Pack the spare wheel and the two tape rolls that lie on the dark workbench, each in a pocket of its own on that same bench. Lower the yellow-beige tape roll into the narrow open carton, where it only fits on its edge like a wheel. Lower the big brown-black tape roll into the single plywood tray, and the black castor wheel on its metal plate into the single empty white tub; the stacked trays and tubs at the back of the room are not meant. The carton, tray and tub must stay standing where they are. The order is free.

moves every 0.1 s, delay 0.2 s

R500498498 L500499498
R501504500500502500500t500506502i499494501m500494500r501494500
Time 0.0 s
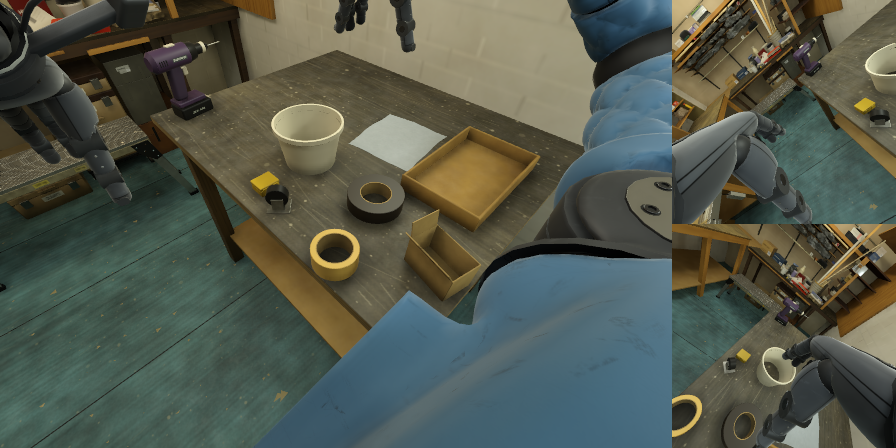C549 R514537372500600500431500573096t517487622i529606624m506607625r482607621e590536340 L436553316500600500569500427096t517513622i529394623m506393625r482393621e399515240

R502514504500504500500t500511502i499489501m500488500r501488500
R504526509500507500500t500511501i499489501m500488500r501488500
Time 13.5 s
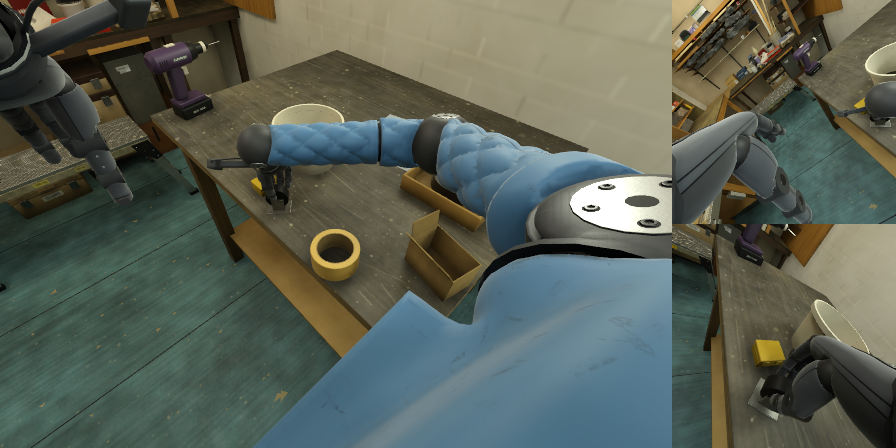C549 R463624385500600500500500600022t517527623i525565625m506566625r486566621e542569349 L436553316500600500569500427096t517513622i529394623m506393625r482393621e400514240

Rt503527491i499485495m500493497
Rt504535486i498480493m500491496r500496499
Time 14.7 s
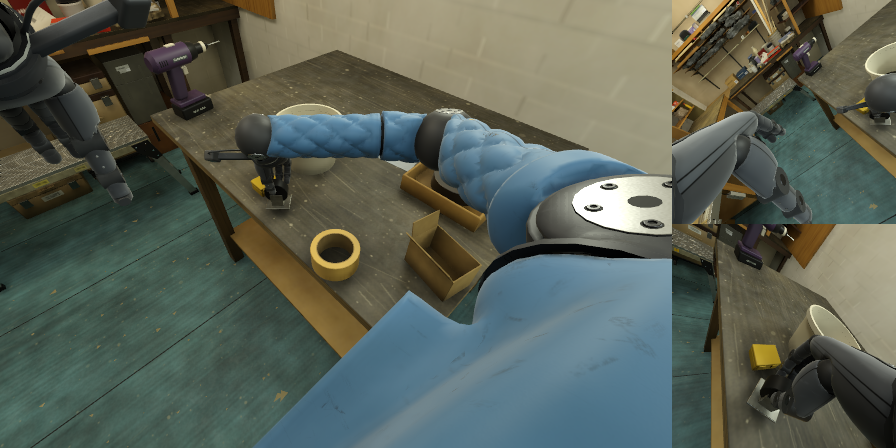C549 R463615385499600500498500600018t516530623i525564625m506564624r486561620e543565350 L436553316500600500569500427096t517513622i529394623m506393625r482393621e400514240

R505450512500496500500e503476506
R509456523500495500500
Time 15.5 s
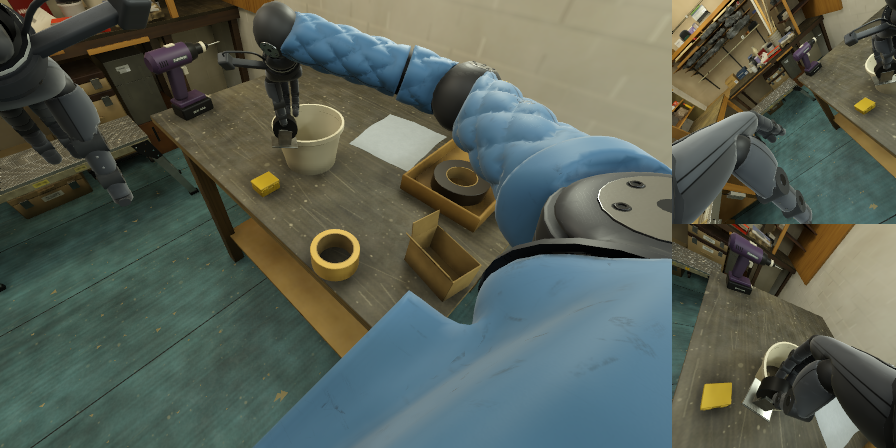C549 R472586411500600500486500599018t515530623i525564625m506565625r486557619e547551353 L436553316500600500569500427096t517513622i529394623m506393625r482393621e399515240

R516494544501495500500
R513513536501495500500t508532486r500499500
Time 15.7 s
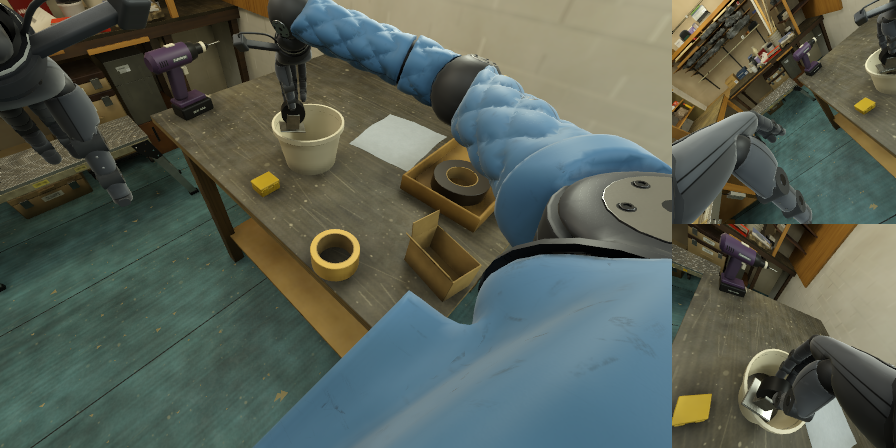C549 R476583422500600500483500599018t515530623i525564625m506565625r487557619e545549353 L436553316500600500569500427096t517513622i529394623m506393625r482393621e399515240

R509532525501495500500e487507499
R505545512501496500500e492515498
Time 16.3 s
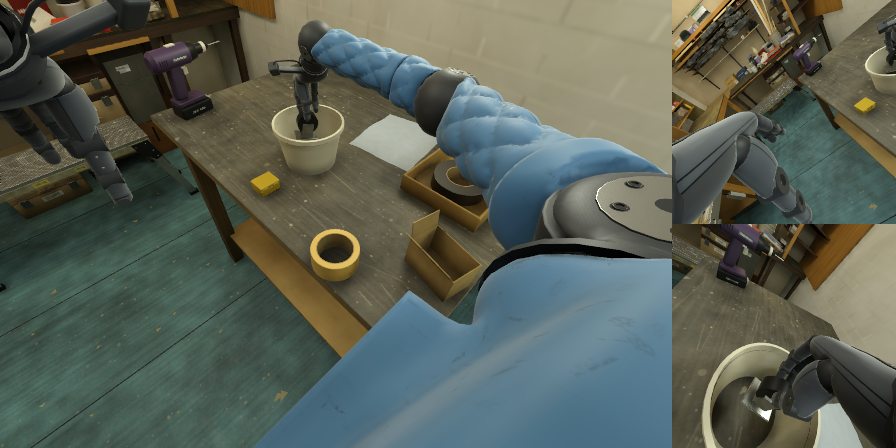C549 R480606434500600500474500597018t516530623i525564625m506565625r487556619e540556352 L436553316500600500569500427096t517513622i529394623m506393625r482393621e399514240

R500531498
R500523497500499500500
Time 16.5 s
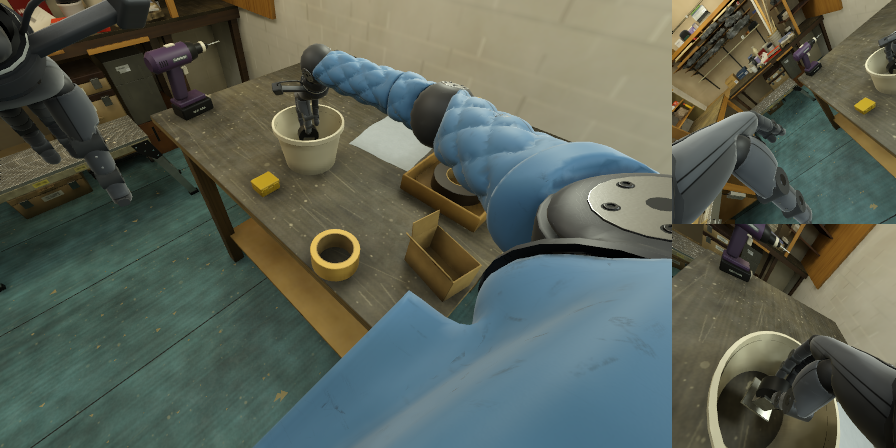C549 R481615434500600500475500597018t516530623i525564625m506565625r487556619e539560351 L436553316500600500569500427096t517513622i529394623m506393625r482393621e399514240

R500516497t505525491i499484494m500491497r500499500
R501509497t502509498i500494499m500497500
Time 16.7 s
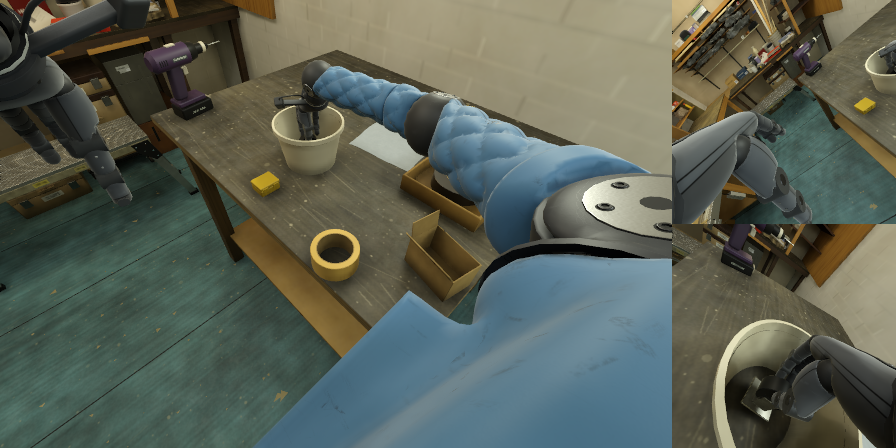C549 R480621434499600500474500597018t517530623i525564625m506564624r487556619e538562350 L436553316500600500569500427096t517513622i529394623m506393625r482393621e399514240

Rt499500500i500501500m500501501r500501500
Rt499499500i500501500m500502500r500502500
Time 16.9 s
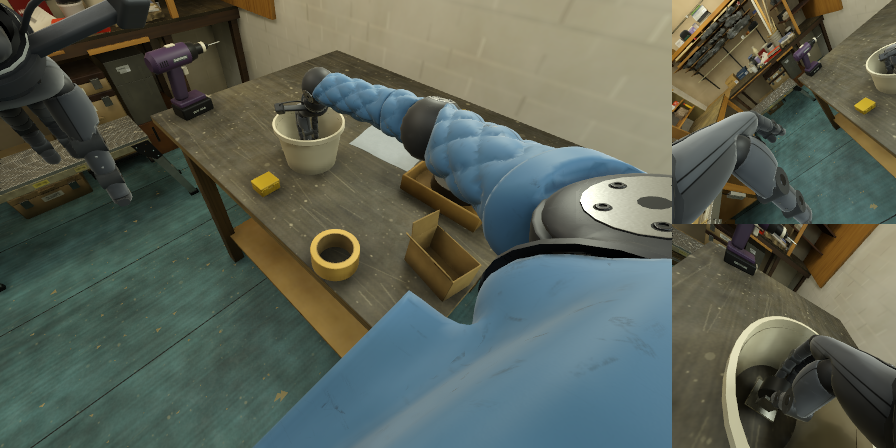C549 R480622435499600501473499596018t518529623i525564625m506565624r487555619e537563351 L436553316500600500569500427096t517513622i529394623m506393625r482393621e400515241

Rt499499500i500502500m500502500r500504501
Rt499498500i500502500m500503500r500505501
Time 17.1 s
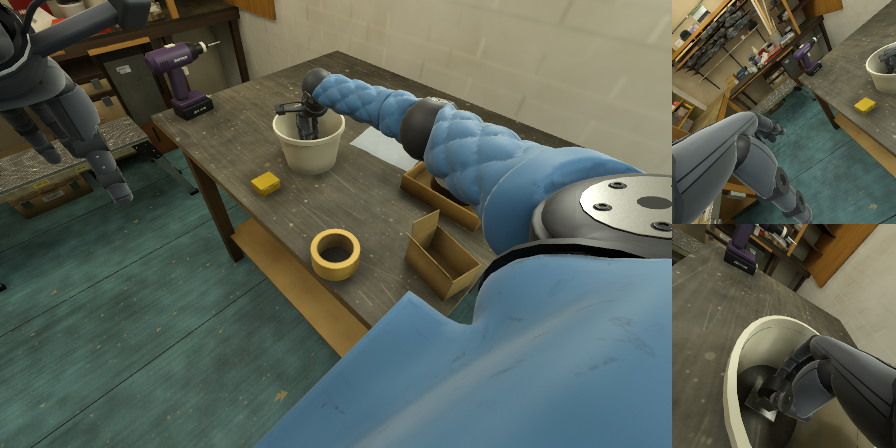C549 R480623435500600501474499596021t517528623i525566625m506566625r487555618e537563350 L436553316500600500569500427096t517513622i529394623m506393625r482393621e400515241

R500498497t500495500i501505500m500506500r499509501
Rt500490500i501509500m500509500r499517501
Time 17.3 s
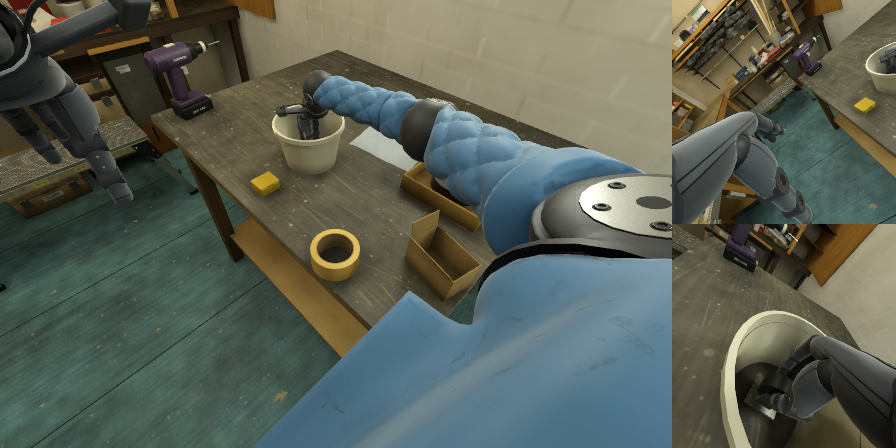C549 R481624434500600500474500596023t517527623i525567625m506567625r486558619e537564350 L436553316500600500569500427096t517513622i529394623m506393625r482393621e399515240

Rt500492500m500506500r498517501
Ri500504500r499511501
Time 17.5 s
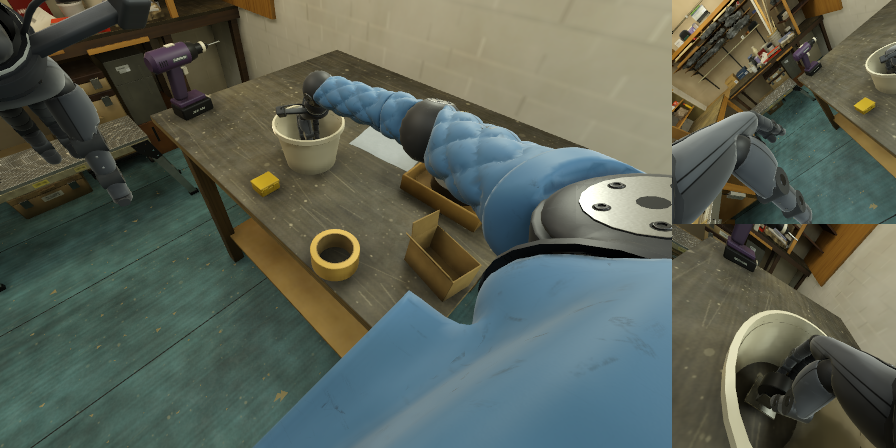C549 R480623434500600500474500596032t517523623i526571625m506572625r486565620e537564350 L436553316500600500569500427096t517513622i529394623m506393625r482393621e399515240

Rt500499500r500503501
hold
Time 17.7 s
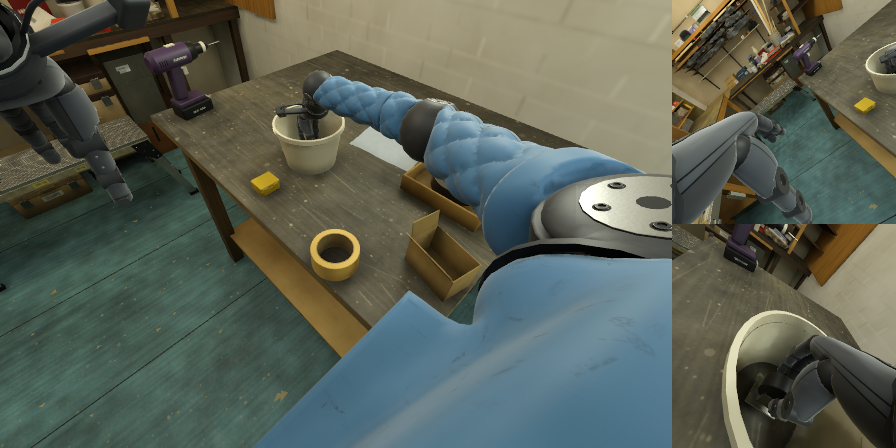C549 R480623434500600500474500596040t516519623i526575625m506575625r485576620e537564350 L436553316500600500569500427096t517513622i529394623m506393625r482393621e399515240

Rr500499500
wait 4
R501498497
hold
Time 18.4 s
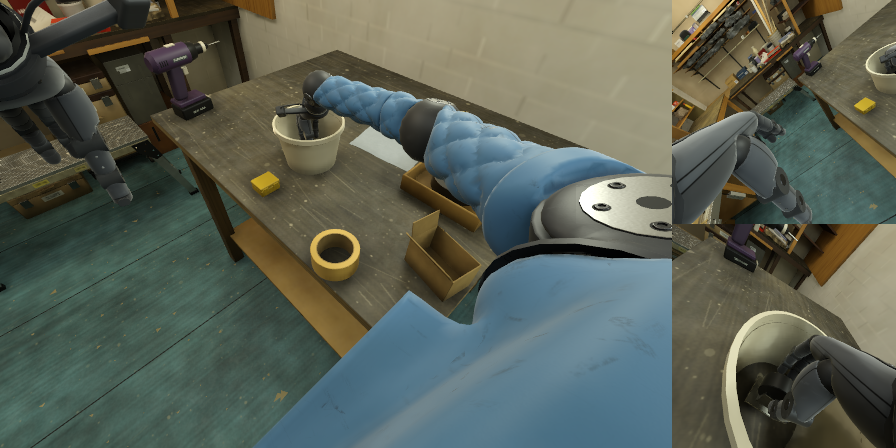C549 R480623434500600500474500596040t516519623i526575625m506575625r485575621e537564350 L436553316500600500569500427096t517513622i529394623m506393625r482393621e399514240

hold
hold
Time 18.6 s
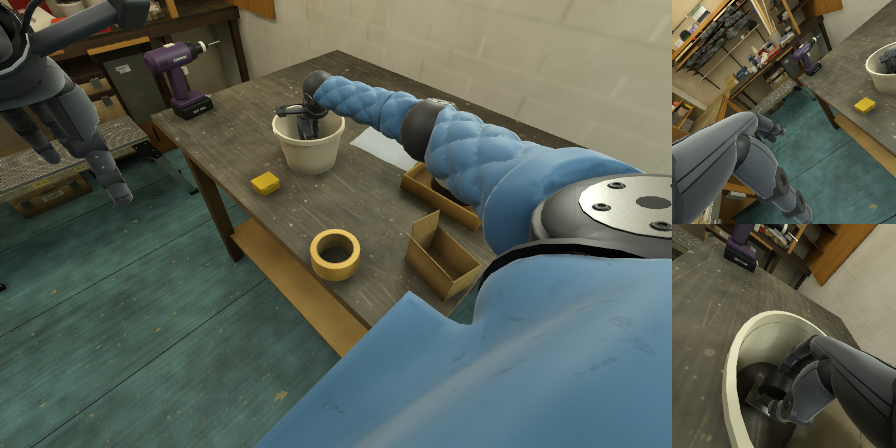C549 R481623434500600500474500596040t516519623i526575625m506575625r485575621e537564350 L436553316500600500569500427096t517513622i529394623m506393625r482393621e399514240

R501487498501498501500t500495500i500505499m500505499r500505500 L507505502502502499500t500495501i499505501m500506500r501506500
R501475497501494502500t500489500i501511499m500511499r499511500 L514512507503504498500t500490502i499511501m500511500r501511500
R503463494502490503500t500487500i501513500m500514500r499513500 L522519512504505496500t500490501i499511501m500512500r501512500
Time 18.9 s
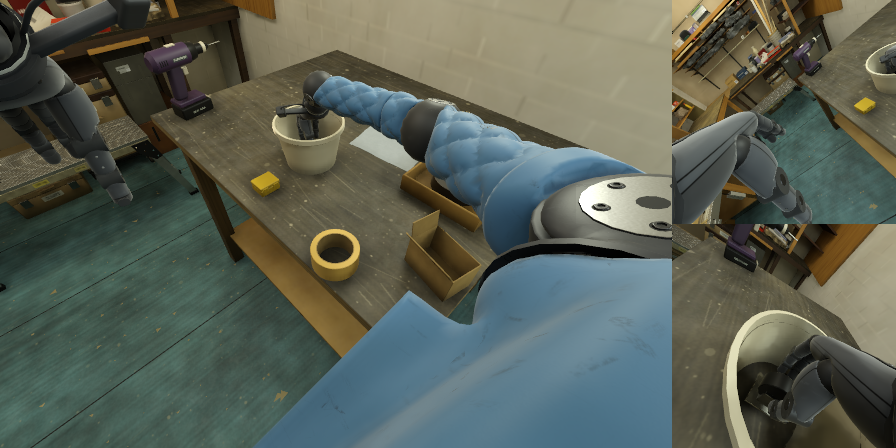C549 R481623434500600500473500596040t516518623i526575625m506575625r485575621e538563350 L436553316500600500569500427096t517513622i529394624m506393625r482393621e400515241

R504456489502487504500 L527524515505506495500t500488500i499512500m500512500r501512500
R508456480502485504500e539487501 L530528517506508495500t500488500i499512500m500512500r501512500
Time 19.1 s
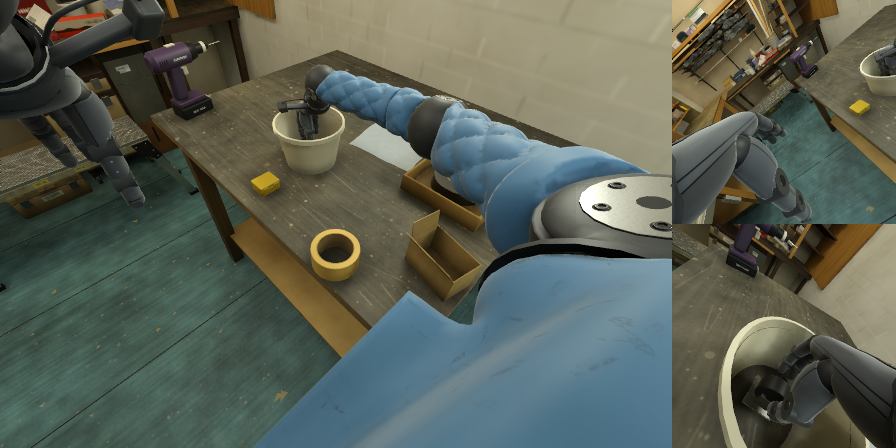C549 R481617434498600501468498595053t516512623i527582624m506582624r484582621e544561351 L440557319502600502566500425088t517506623i528402625m506401625r483401621e401518243

R511459470503483504500m500501500e547486498 L532529518507508494500t500488500i499512500m500512500r501512500
R515467460502483504500 L533530519507508494500t500486500i499512500m500512500r501512500
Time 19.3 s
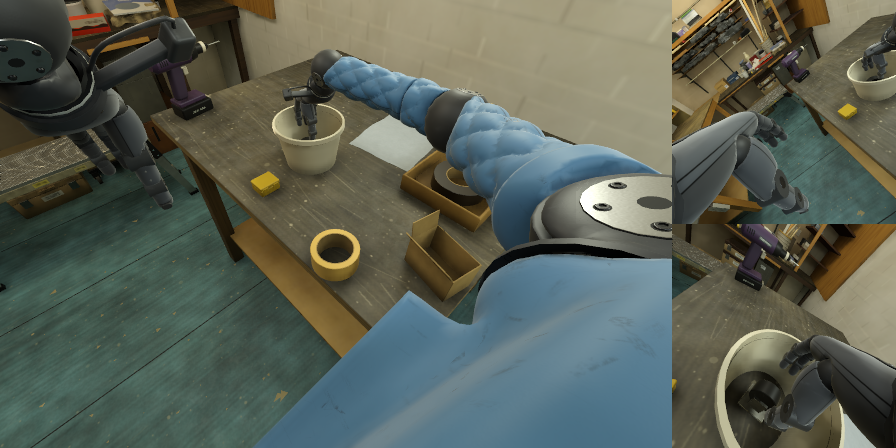C549 R482607431494600503458495591066t516506623i527588625m506589625r484588621e553558351 L447563323506600506562501421074t517499624i528409625m506408625r483408621e402523246

R517475454502484505500 L533530519507508494500t500487500i499512500m500512500r501512500
R518481451502485505500 L532531519506508494500t500490500i500505500m500507500r500505500e514525514
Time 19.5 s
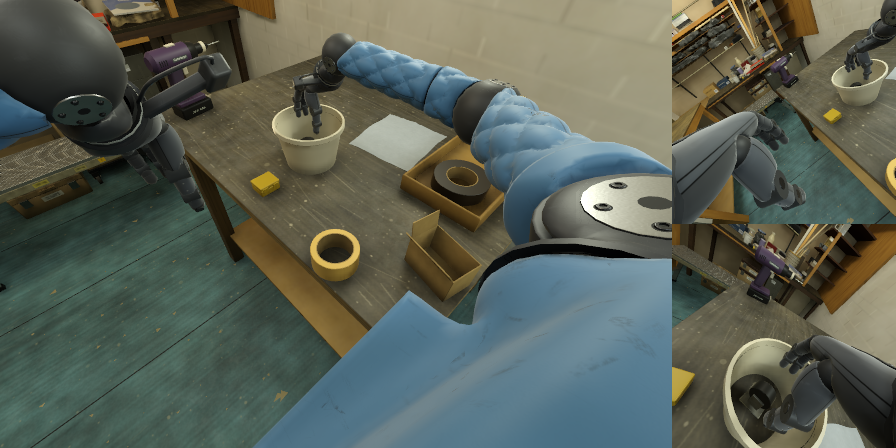C549 R484599424491600505447491584067t516505623i527588625m506589625r484589621e565555350 L454570327511599510557502418060t517492624i527417625m506415625r484416621e405529250

R518483450501485504500 L533531519506509494500t500498500i500505500m500505500r500505500e514525512
R518484450501485504500 L532531519507509494500t500498500m500503500r500503500e516527512
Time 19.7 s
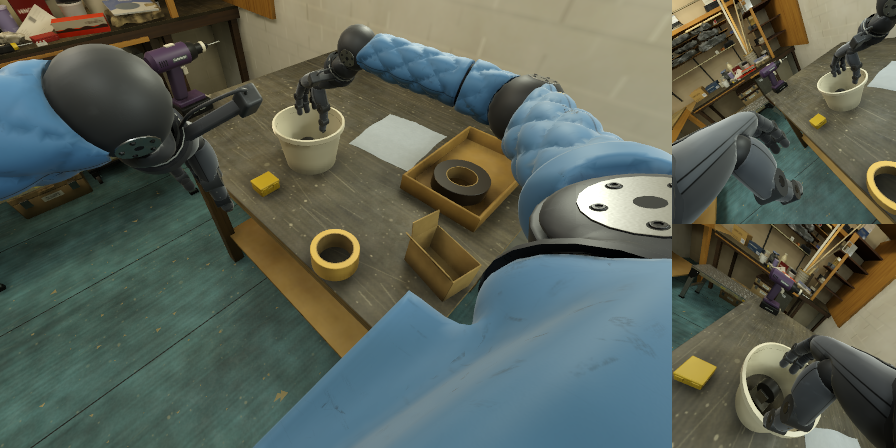C549 R488594414487599505438488577067t516505623i527588625m506589625r484589621e576553347 L462577332517598514552503415044t517484624i526424625m506423625r485423621e407534253

R518484450502486504500 L532531520507508494500t500499500m500501500e516529510
R518484450502486504500 L533530520507508494500t500490498i500506499m500503499e520537510
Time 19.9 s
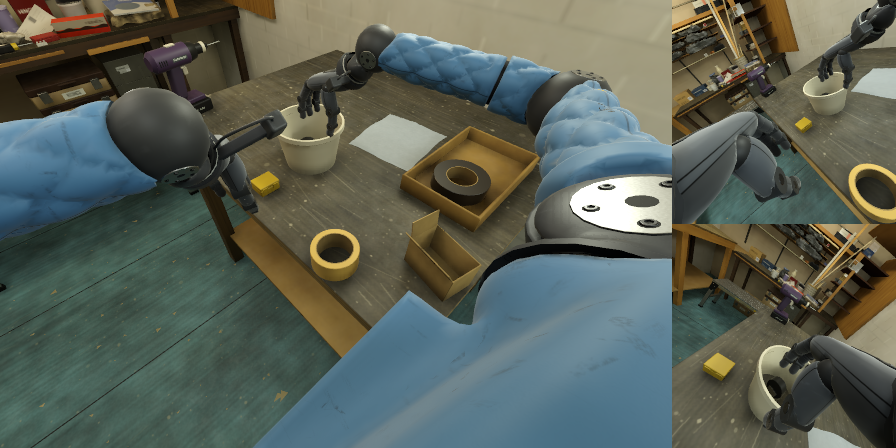C549 R492591404484599505430485570067t516505623i527588625m506589625r484589621e586549342 L469584337522596517546505411040t517482624i526425625m506425625r485424621e411540255

R518484451501485504500 L533531519507508494500t500499500i500501500m500501500e522543507
R518483451501485504500 L532531519507508494500t500493499i500504499m500503499e524540505
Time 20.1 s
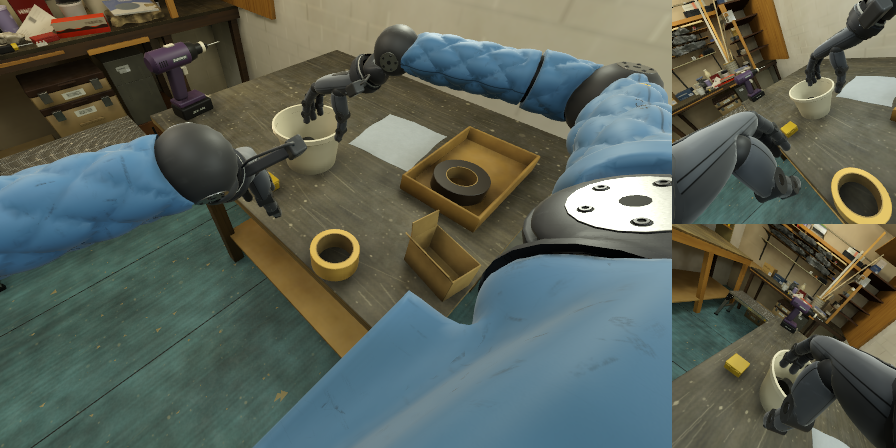C549 R496588393480598506423481562067t516505623i527588625m506589625r484589621e594544337 L477591342527594520540507409038t517481624i526427625m506426625r485426621e415547258

R518483451501485504500 L530532519507508494500t500503501i500497501m500500501e527542503
R518484451501485504500 L526532517507508494500i500498500e525538500
